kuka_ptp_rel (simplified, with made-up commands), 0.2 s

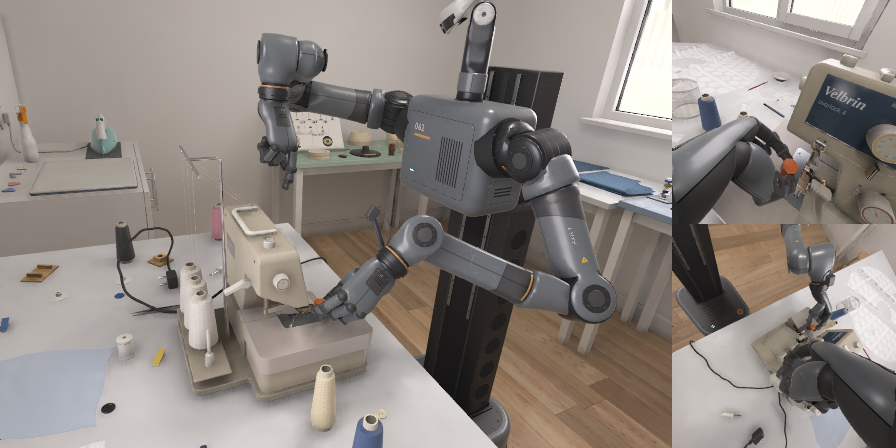R joints 84 53 -53 109 98 -101 -30, 520 -88 1068, 22 -52 -83, -16 82 -55, 0, tips 35 77 95, 30 110 121, 6 40 65, -13 38 60. L joints -7 37 -23 135 3 -67 104, 514 177 865, 41 -60 -69, -72 -67 16, 6, tips 16 -31 123, 25 -62 125, 6 -45 64, -14 -43 56. Torso joints 588. Base. Camera 849 767 1312, -47 -79 -38, -87 49 6

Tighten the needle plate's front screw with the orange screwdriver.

R: PTP_REL {A1 0.07, A2 -0.10, A3 -0.04, A4 -0.02, A5 -0.02, A6 -0.03, A7 0.09}
L: PTP_REL {A1 0.45, A2 -3.77, A3 -2.48, A4 -0.21, A5 -7.69, A6 -4.79, A7 4.97}
L: GRIP(0.0)
